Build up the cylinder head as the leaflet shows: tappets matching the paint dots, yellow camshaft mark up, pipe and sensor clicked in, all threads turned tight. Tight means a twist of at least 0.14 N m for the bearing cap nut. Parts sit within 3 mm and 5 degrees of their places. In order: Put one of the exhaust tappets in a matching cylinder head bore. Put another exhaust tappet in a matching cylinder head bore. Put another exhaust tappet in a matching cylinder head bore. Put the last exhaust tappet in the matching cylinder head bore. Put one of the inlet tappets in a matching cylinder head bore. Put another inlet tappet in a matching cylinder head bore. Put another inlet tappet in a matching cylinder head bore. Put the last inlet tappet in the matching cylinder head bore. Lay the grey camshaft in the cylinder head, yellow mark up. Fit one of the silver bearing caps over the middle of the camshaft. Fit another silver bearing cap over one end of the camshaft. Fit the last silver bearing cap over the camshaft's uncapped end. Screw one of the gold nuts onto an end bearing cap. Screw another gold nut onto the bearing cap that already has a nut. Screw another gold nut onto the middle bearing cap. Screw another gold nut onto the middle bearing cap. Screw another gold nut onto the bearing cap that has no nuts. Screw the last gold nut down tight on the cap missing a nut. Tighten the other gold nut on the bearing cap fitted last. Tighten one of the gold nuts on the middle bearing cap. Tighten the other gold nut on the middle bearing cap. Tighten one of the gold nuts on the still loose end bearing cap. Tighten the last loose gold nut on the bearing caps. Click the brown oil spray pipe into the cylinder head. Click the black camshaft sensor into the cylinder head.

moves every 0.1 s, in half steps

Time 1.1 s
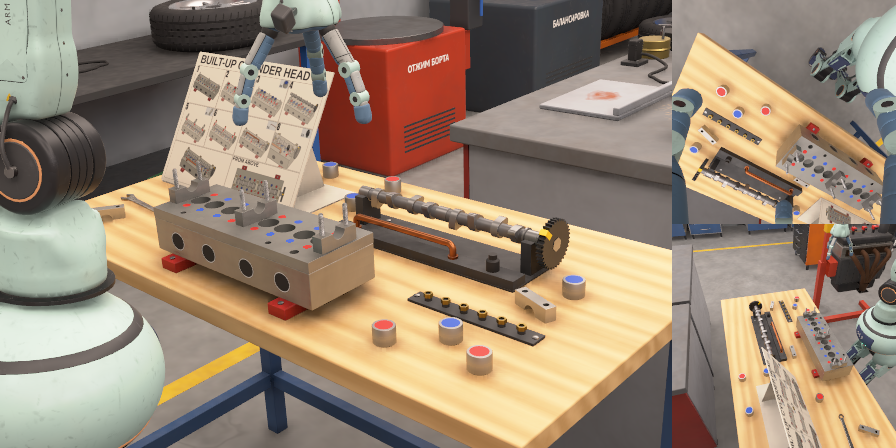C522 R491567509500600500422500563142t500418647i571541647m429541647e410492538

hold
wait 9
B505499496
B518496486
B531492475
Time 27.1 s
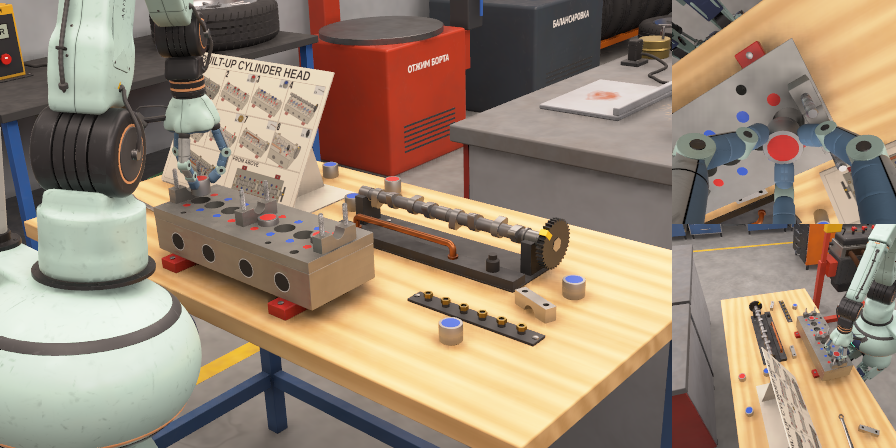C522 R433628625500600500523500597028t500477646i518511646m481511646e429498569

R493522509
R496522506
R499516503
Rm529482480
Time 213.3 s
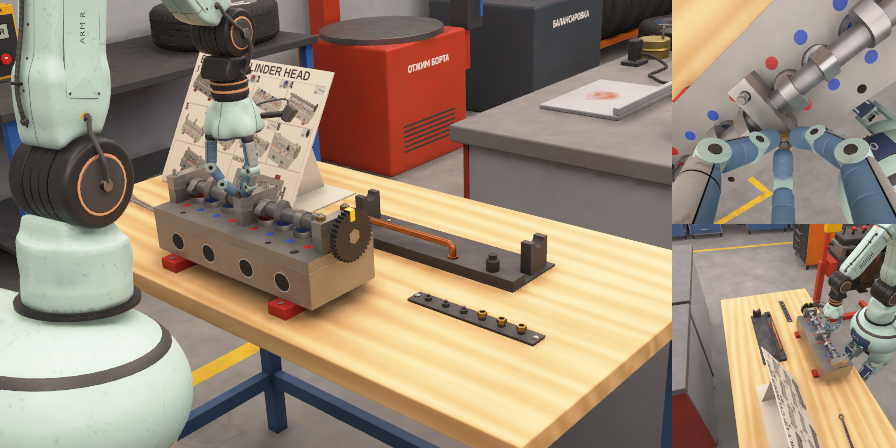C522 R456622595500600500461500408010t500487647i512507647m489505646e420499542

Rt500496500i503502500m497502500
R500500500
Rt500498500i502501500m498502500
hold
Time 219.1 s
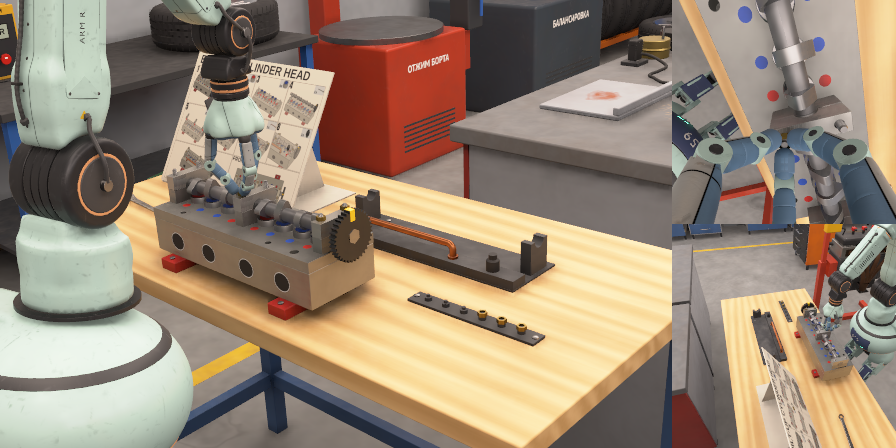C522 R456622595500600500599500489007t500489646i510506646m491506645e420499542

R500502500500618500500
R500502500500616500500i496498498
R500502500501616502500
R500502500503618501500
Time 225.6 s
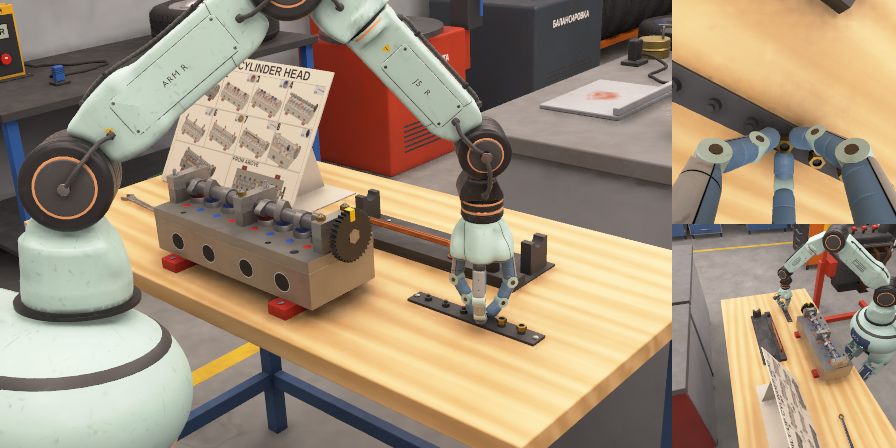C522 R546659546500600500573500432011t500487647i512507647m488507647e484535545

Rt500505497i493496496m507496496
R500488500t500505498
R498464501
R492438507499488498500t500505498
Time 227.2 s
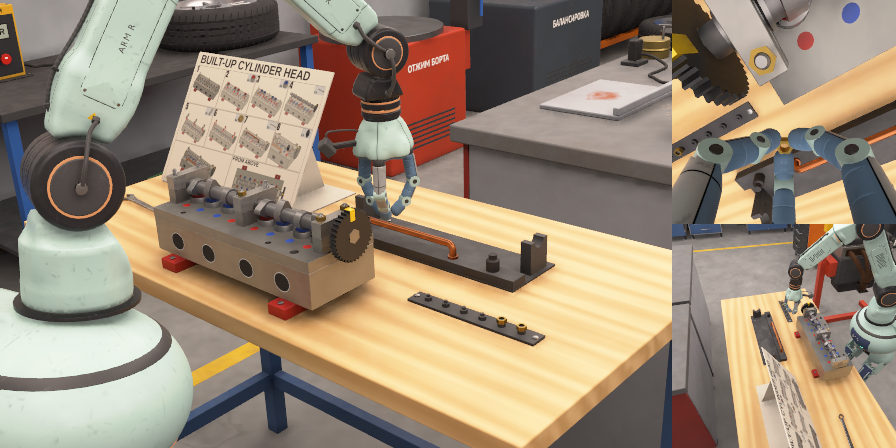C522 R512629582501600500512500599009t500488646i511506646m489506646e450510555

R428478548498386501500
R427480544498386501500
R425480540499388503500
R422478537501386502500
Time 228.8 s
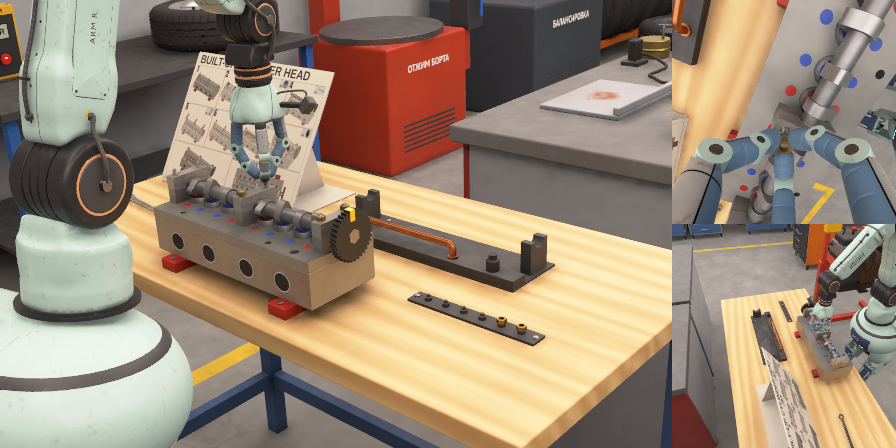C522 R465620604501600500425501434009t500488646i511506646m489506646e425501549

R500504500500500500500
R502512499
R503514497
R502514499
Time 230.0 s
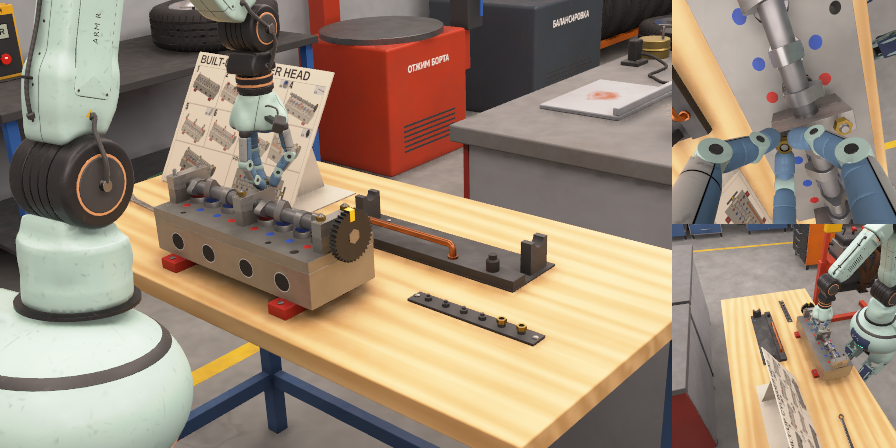C522 R465623604501600500401501516009t500488647i512506646m489507646e426502551

R500500500501610502500
R500500500501608502500t500506497i494499498m505495498
R500500500500608500500
R500498500500608500500
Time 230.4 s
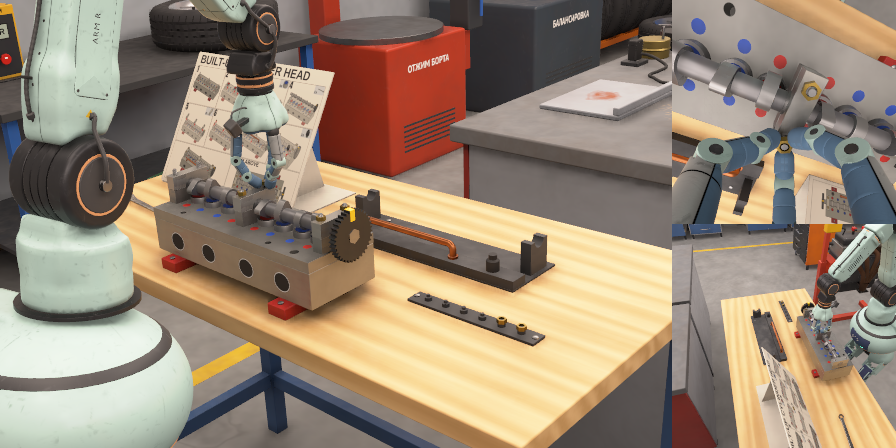C522 R465623604501600500445500584009t500488646i512506646m489507646e426502551

R500498500501610502500
R500498500503608501500
R500498500500608500500
R500498500500608500500
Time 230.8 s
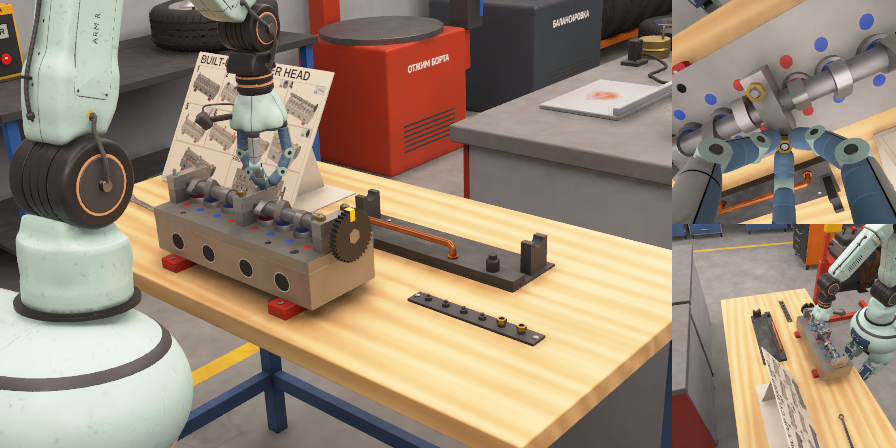C522 R465623604501600500525500597009t500488646i512507646m489507647e426502551

R501500502500608500500
R500498500503608501500
R500498500503608501500
R500500500500610500500
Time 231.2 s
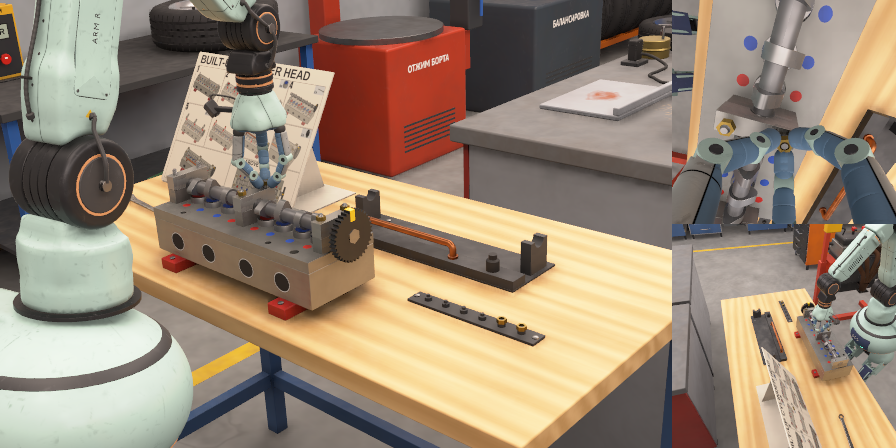C522 R465623604500600500588500547009t500488646i511507646m489506647e426502551

R501498502500610500500
R500498500502610499500
R502498499502610499500
R500500500501608502500
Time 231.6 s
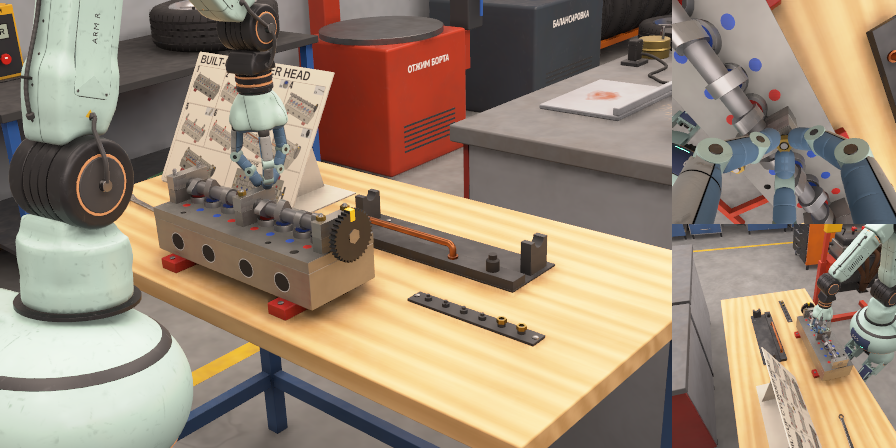C522 R465623604501600500594499466009t500488647i511506646m489506647e426502551

R500500500501608502500
R500500500500610500500
R500498500500606500500
R500498500502608499500
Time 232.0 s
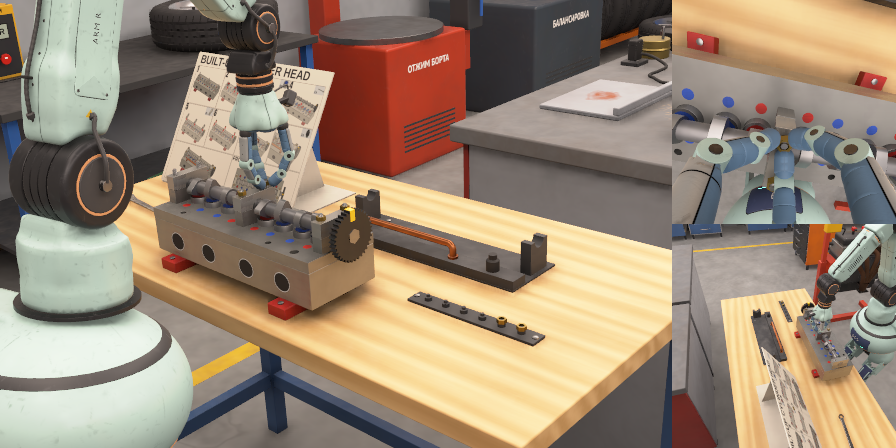C522 R465623604500600500539500408009t500488647i511507646m489506647e427502551

R500500500502610499500
R500500500500608500500
R500498500500584500500
R500498500500540500500
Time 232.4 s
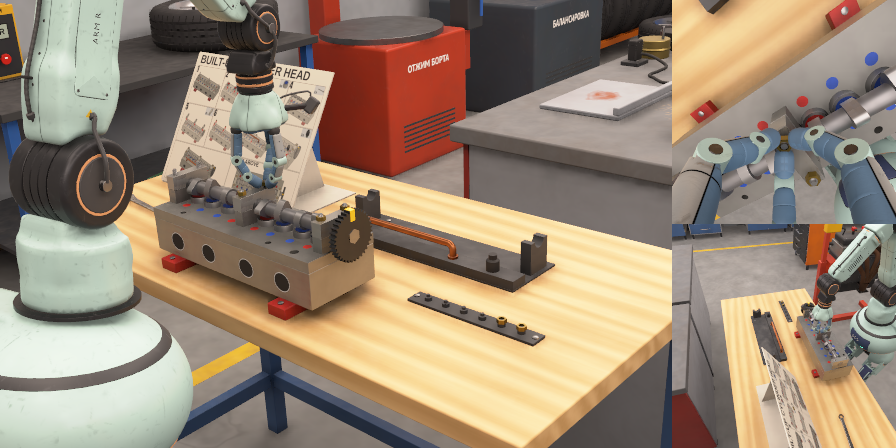C522 R465623604501600500465500406009t500488647i511507646m489506647e426502551

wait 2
Rt500504498i496498498m504496497
Rt500501499i499499499m501499499
Rt500499500i501501500m499501500
Rt500497500i503502500m497502500
R500500500t500496500i504502500m496502500
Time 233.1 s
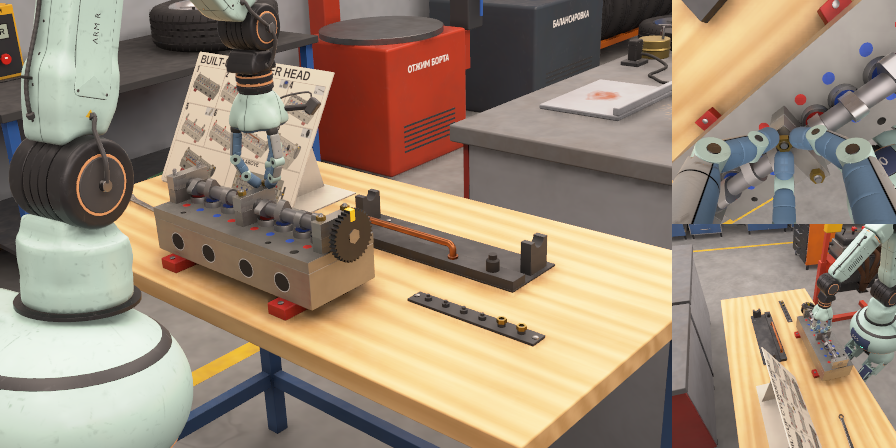C522 R465623604501600500461500408013t500486647i513507646m488507647e426502551

Ri503502500
Rt500498500
Rt500499500
R500500500500492500500
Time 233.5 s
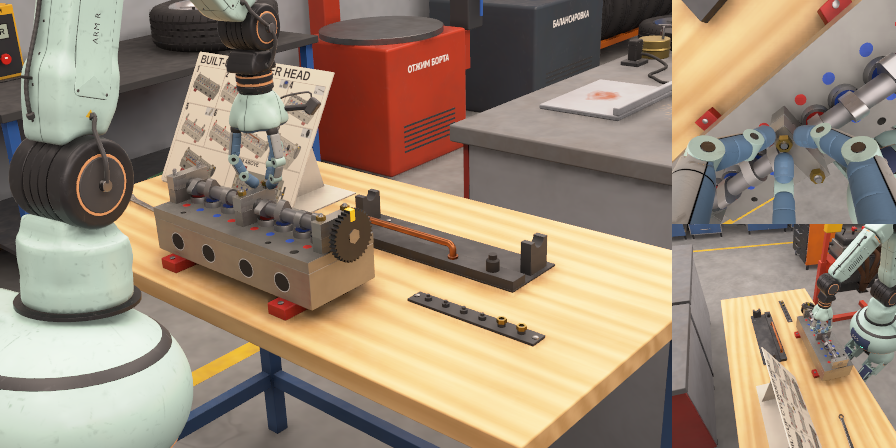C522 R465623604501600500461500408019t500483647i515509646m485509647e426502551

R500498500500452500500
R500498500500408500500
R500498500500388500500
R500500500500382500500
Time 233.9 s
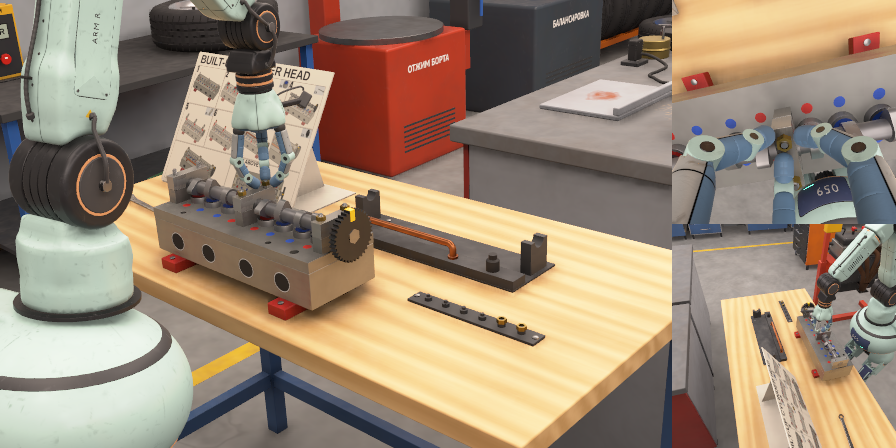C522 R465622604501600500518500402020t500482647i516509646m484509647e426502551

R500500500499384498500
R502500499499382498500
R500500500498382501500
R500500500498384501500
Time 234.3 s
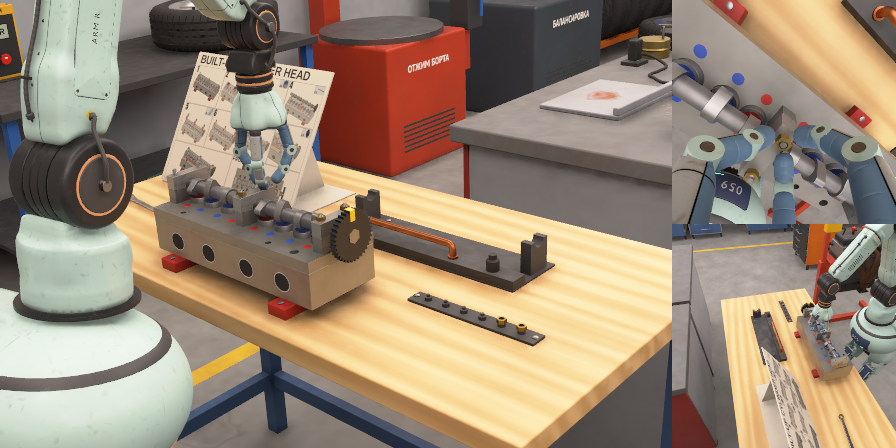C522 R465622604501600500588499452020t500482647i516509646m484509647e426502551

R500500500500382500500
R500500500500384500500
R500500500499386498500
R500500500499384498500
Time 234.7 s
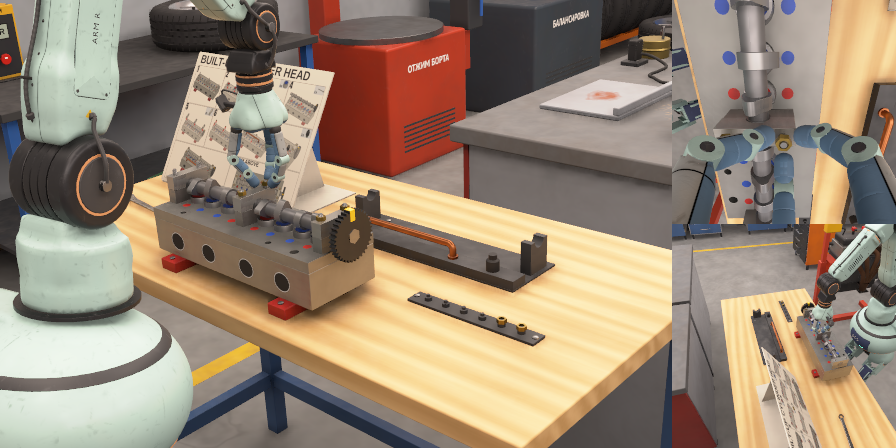C522 R465622604501600500592499539020t500482647i516509646m484509647e426502550

R500500500498384501500
R500500500498382501500
R500500500500384500500
R500500500499382498500
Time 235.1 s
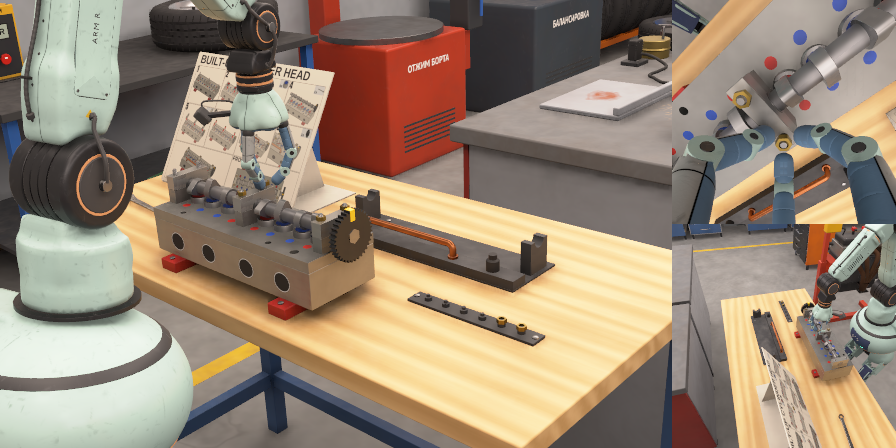C522 R465622604500600500528500596020t500482647i516509646m484509647e426502550

R500500500499384498500
R500500500497384499500
R500500500497384499500
R500500500498386501500
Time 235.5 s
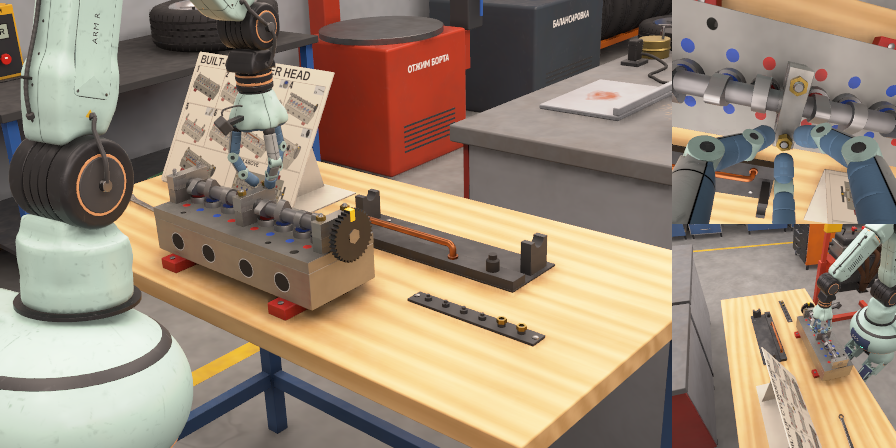C522 R465622604501600500443501582020t500482647i516509646m484509647e426502551

R500500500500384500500
R500500500500384500500
R500500500499382498500
R500500500499390498500
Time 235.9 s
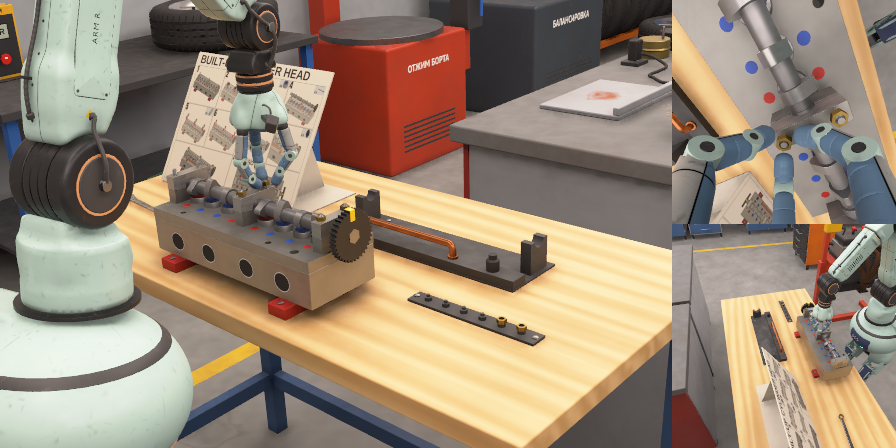C522 R465622604501600500400501507020t500482647i516509646m484509647e426502551

R500500500500434500500
R500500500500476500500
hold
hold
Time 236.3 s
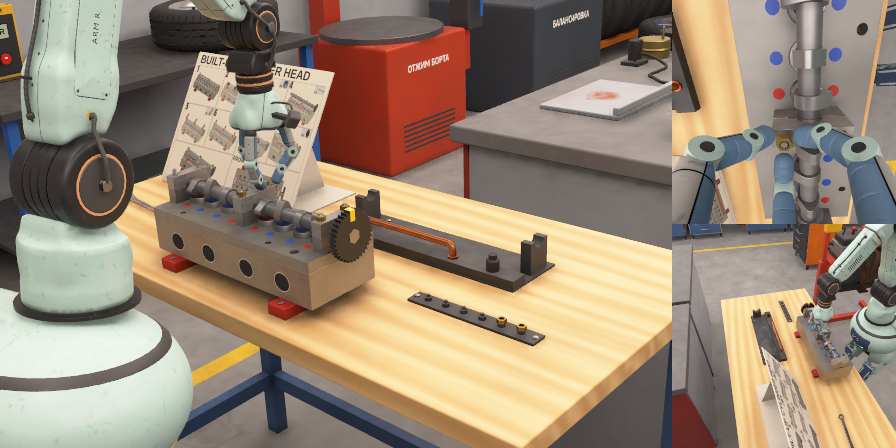C522 R465622604501600500403501477020t500482647i516509646m484509647e426502551

Rt500505500i496497500m505497500
hold
Rt500505500i496497500m505497500
Rt500502499i497498499m504498498
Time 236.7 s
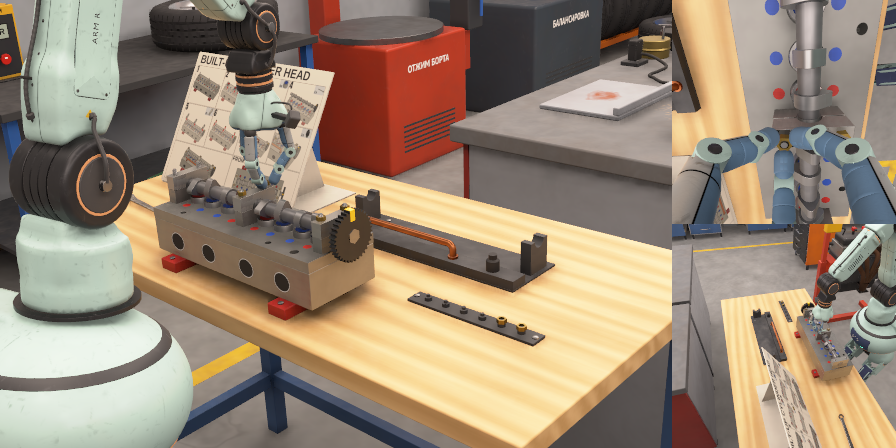C522 R465622604501600500403501478011t500487647i512507647m488507647e426502551

R500500500500508500500t500503498i496498498m505497497
R500500500500550500500
R500500500500594500500m504498498
R500500500501614502500t500503499
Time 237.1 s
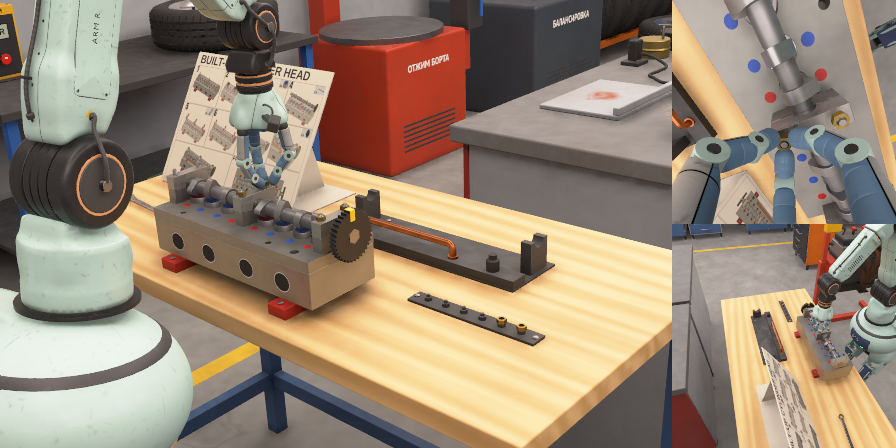C522 R465622604501600500403501525010t500487646i512506646m489507647e426502551

R500500500501616502500m504497498
R499500498500616500500i496499498
R500500500500618500500
R500500500503620501500
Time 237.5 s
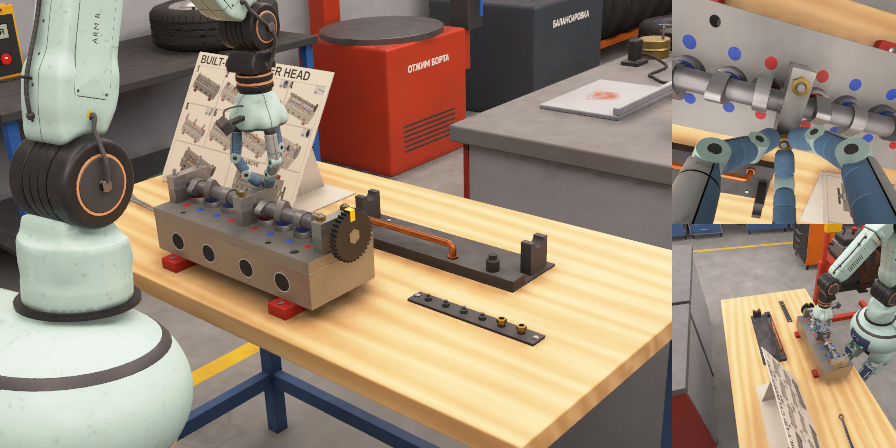C522 R465622604501600500459500591009t500487646i512506646m489507647e426502551

R500500500503618501500
R500500500500616500500
R500500500500616500500
R500500500501616502500m503496497
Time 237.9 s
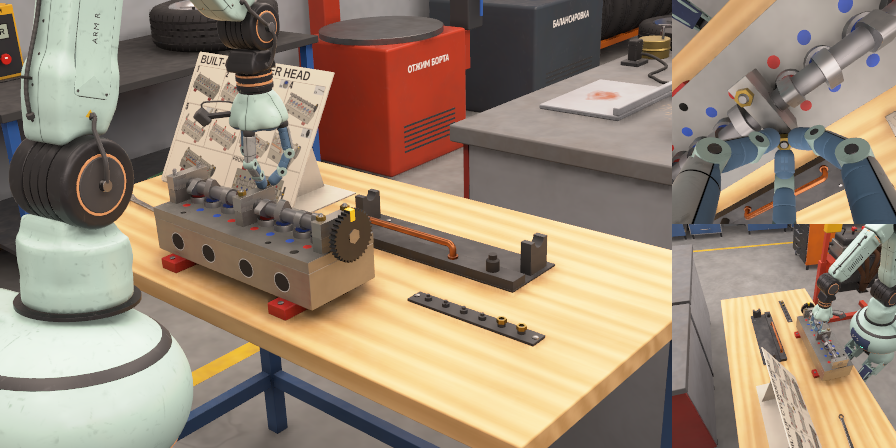C522 R465622604501600500545500589009t500487646i512506646m489507647e426502551

R500500500503618501500
R500500500502618499500
R500500500500618500500
R500500500501616502500
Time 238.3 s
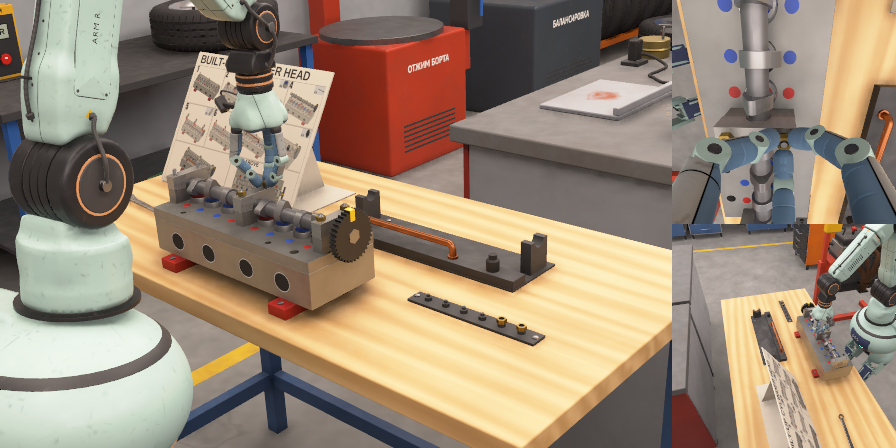C522 R465623604501600500598499520009t500487646i511506646m489506646e426502551

R500500500503616501500
R500500500502616499500
R500500500500618500500
R500500500500618500500m503498499
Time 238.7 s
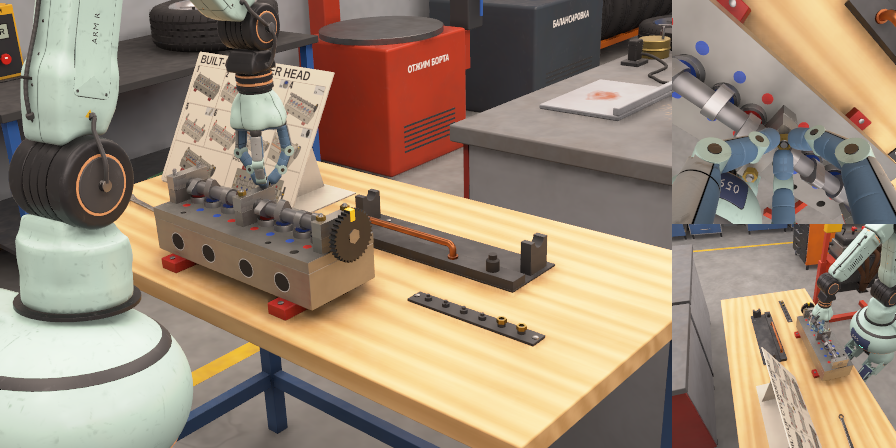C522 R465622604501600500577499436009t500487646i511506646m489505646e426502551

R500500500500618500500
R500500500503616501500
R500500500503618501500
R500500500500618500500
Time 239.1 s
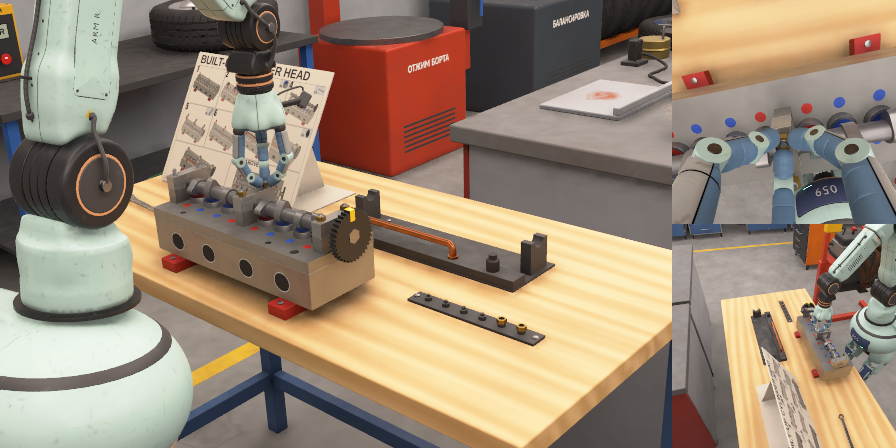C522 R465622604500600500499500400009t500487646i511506646m489506646e426502550

R500500500500608500500
R500500500500568500500
R500500500500522500500
hold
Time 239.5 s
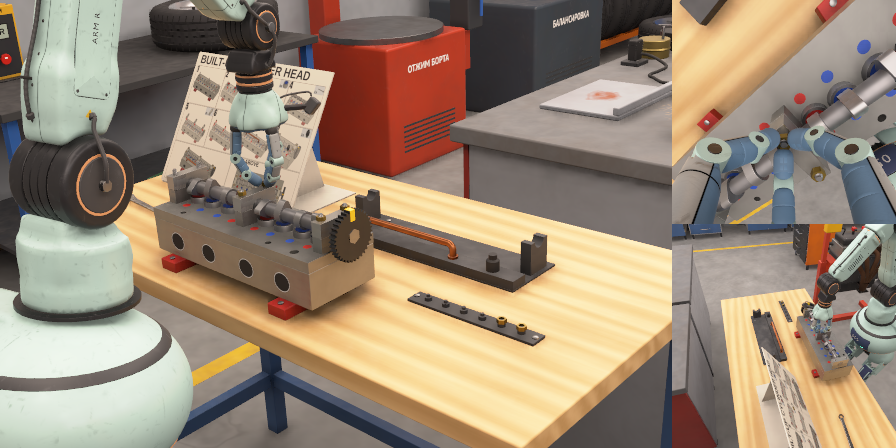C522 R465622604501600500458500409009t500487646i511506646m489506646e426502551

hold
Ri498499499m502498499
Rt500501500i499500500m501499500
Rt500499500i501501500m499501500
Rt500497500i503502500m497502500
Rt500496500i503502500m497502500
hold
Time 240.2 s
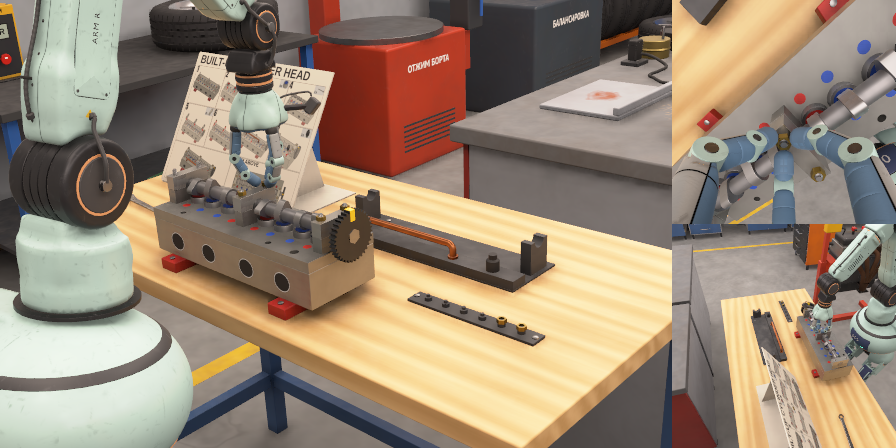C522 R465622604501600500458500409015t500484647i513508646m487507646e426502551

Rt500498500m498501500
hold
R500500500500492500500i501501501m499501500
R500500500500452500500
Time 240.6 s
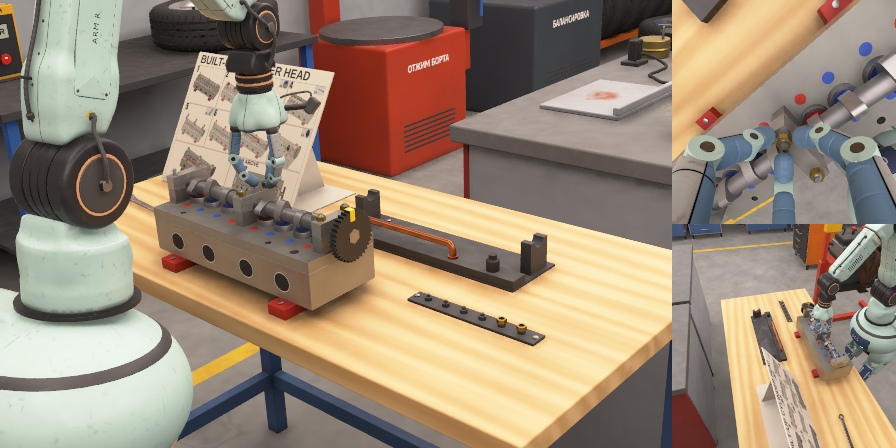C522 R465622604501600500465500406019t500482647i515509646m485509646e426502551

R500502500500408500500
R500502500499386498500
R500500500499382498500
R500498500498384501500
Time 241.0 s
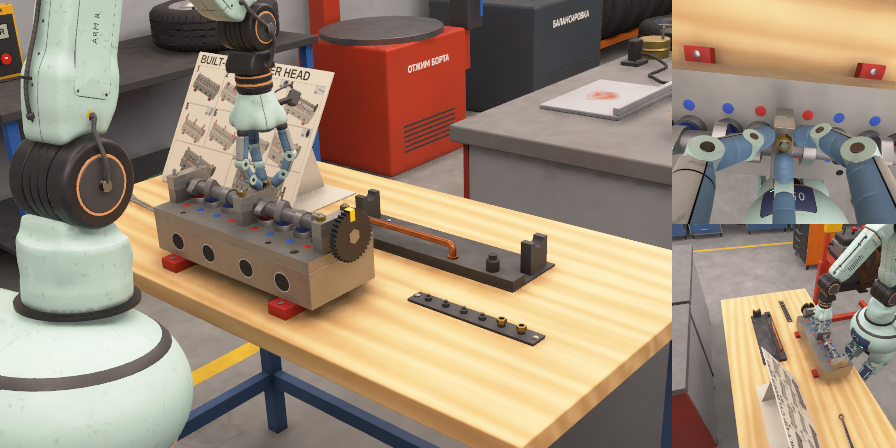C522 R465623604501600500547500412019t500482647i515509647m485509647e426502551

R500500500498384501500
R501500502500384500500
R500500500500382500500
R502500499499384498500
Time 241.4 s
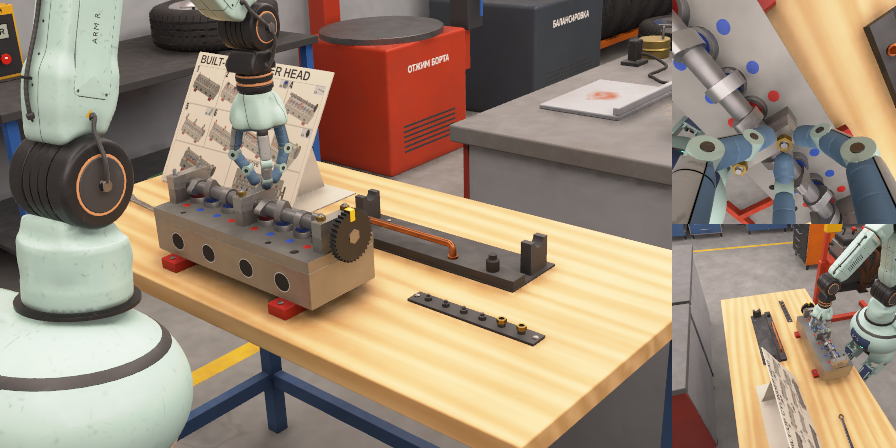C522 R465623604501600500598499481019t500482647i515509647m485509647e426502551

R500500500499382498500
R500500500498384501500
R500500500498386501500
R500500500500382500500
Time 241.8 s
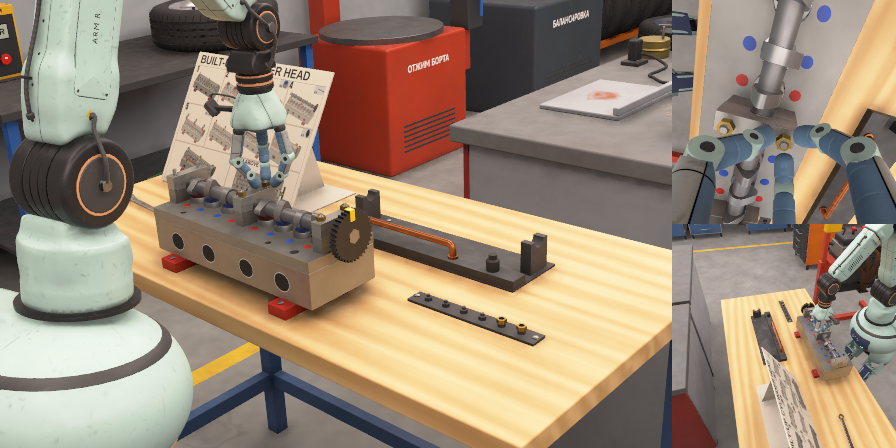C522 R465623604501600500576499565019t500482647i515509647m485509647e426502551

R500500500500384500500
R500500500499386498500
R500500500497384499500
R500500500497384499500
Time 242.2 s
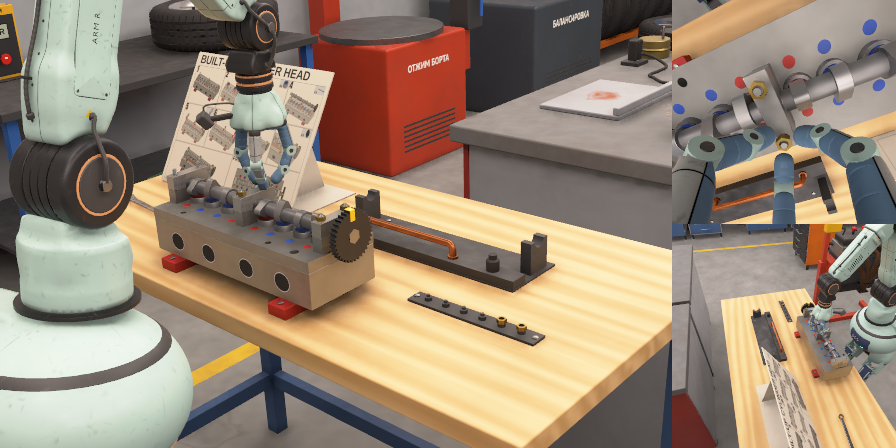C522 R465622604501600500498500600019t500482647i515509647m485509647e426502551

R500500500500382500500
R500500500500384500500
R500500500499384498500
R500500500497384499500
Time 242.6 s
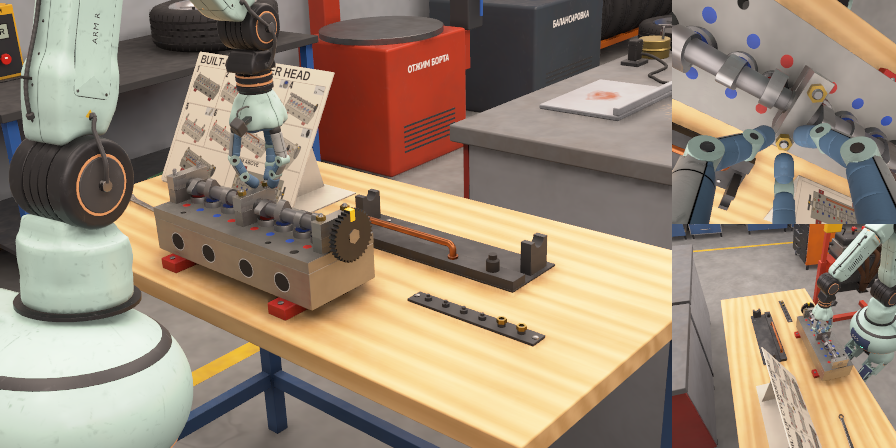C522 R465622604501600500421501561019t500482647i515509647m485509647e426502551

R500500500497384499500
R500500500500384500500
R500500500500394500500
R500500500500432500500
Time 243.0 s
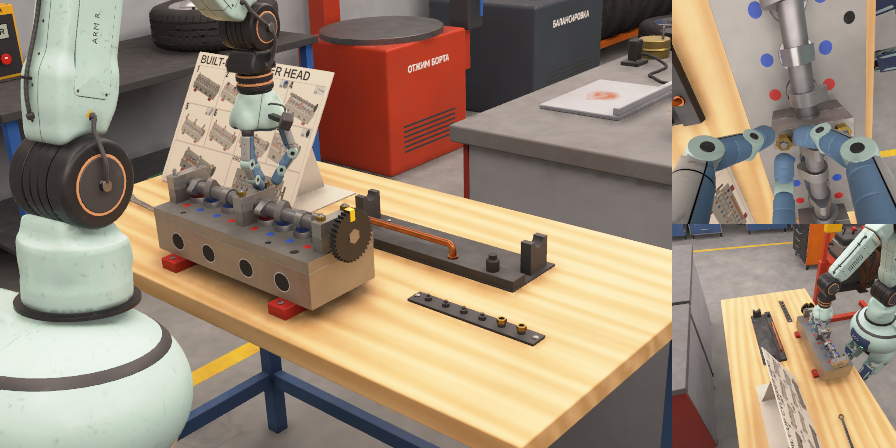C522 R465622604501600500401501485019t500482647i515509647m485509647e426502551

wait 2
R500500500500500500500
hold
Rt500505500i495497500m504498500
hold
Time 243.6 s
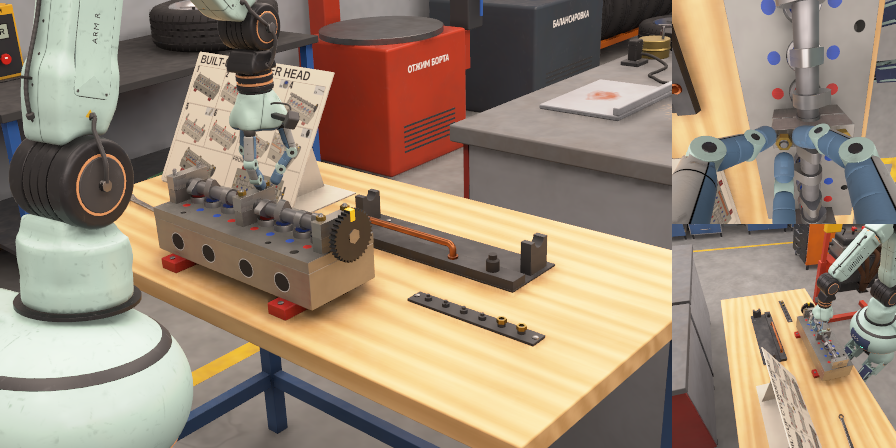C522 R465623604500600500402500480015t500485647i513508647m486508647e426502551

Rt500505500m504497500
Rt500503499i496497498m503498499
R500500500500508500500t500503498i495497497m504498498
R500500500500550500500t500504498i494496497m505498498
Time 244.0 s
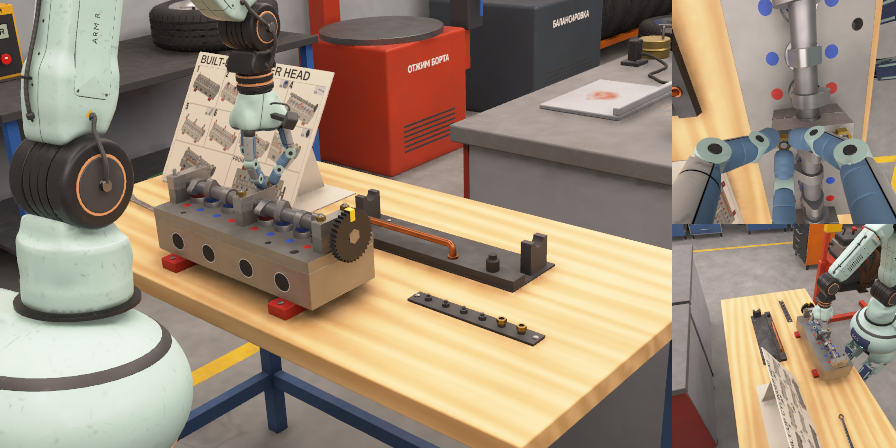C522 R465623604500600500401500488009t500487646i511506647m489507646e426502551

R500500500500594500500m504498498
R500500500500612500500i495497498
R500500500500616500500i495498498
R500500500500616500500t500504498i494498497m503496498
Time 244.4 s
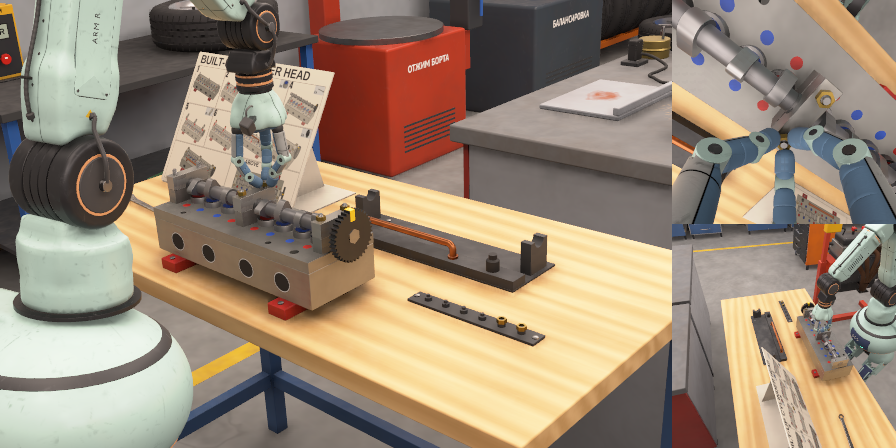C522 R465622604501600500425501566009t500487646i511506647m489507646e426502551

R500500500503618501500m504496498
R500500500503616501500i494497497
R500500500500616500500
R500500500500616500500
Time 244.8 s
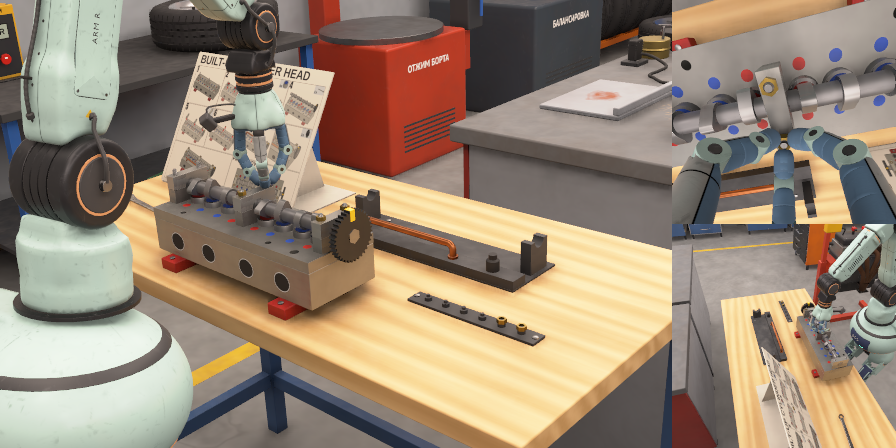C522 R465622604501600500504500600008t500488646i511506647m489506646e426502551

R500502500501616502500
R500502500503618501500
R500500500502618499500
R500500500500616500500
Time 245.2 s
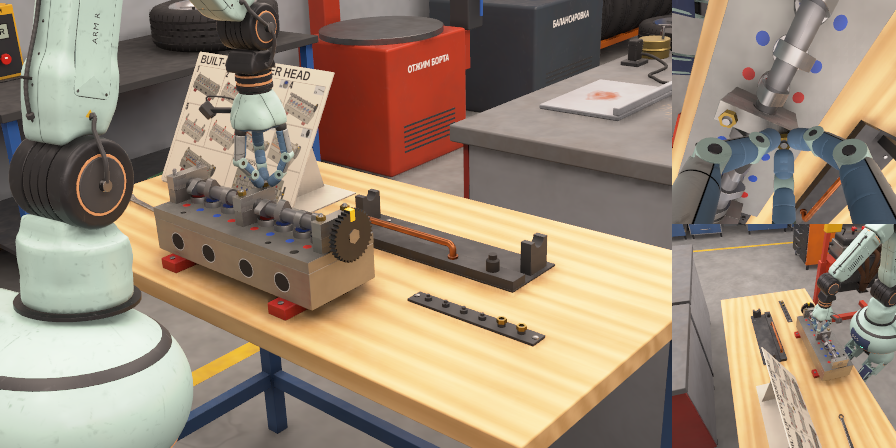C522 R465622604501600500580499559008t500488646i510506647m489506646e426502551

R500500500501618502500
R500500500503616501500
R500500500502616499500
R500502500500616500500
